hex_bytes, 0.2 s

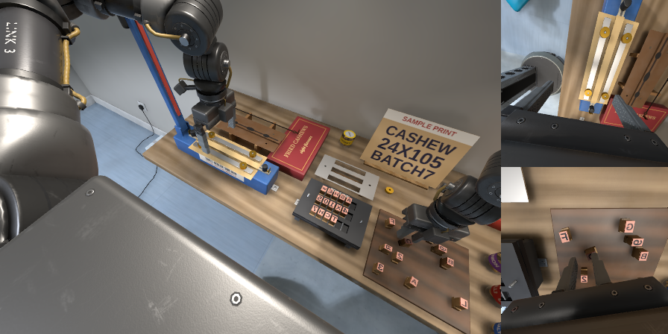R 435 566 190, 0 100 0, 95 0 -33, 27. L -88 411 422, 0 100 0, 53 0 85, 110. Base. Camera 619, 0 80 60, 100 0 0

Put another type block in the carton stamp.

7F087E8378097FF695C11800800800800800800000800800800
